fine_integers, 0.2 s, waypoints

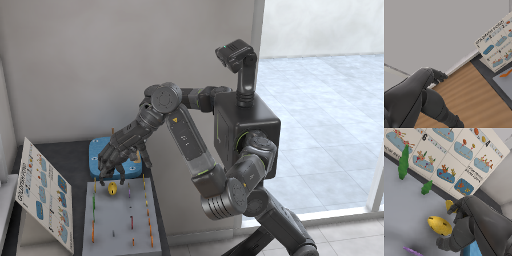R 492 -142 78, 1 0 -100, 100 -4 1, 40, tips 15 9 125, 15 84 125, 7 44 74, -10 40 66, -22 39 60. L 455 381 482, 0 0 -100, -100 0 0, 96, tips 15 12 123, 21 -106 124, 4 -106 125, -13 -107 122, -28 -104 102. Base. Camera 500 1346 1089, -20 -87 -46, -98 20 3
49215,-14215,7799,22644,21648,73,3968,1473,921,12461,1519,8389,12530,662,4389,7404,-968,4012,6618,-2152,3896,5968,45520,38052,48166,22185,-22183,9,9600,1507,1199,12309,2107,-10565,12424,401,-10619,12530,-1251,-10690,12154,-2812,-10437,10222,0,0,0

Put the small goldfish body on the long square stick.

49235,-14143,6379,22693,21510,177,3342,1473,1317,12461,1520,7867,12530,663,4370,7361,-970,4014,6618,-2056,3869,5985,45536,38055,48157,22189,-22189,-2,9600,1507,1199,12309,2107,-10565,12424,400,-10619,12530,-1251,-10690,12154,-2812,-10437,10222,-7,-5,-3
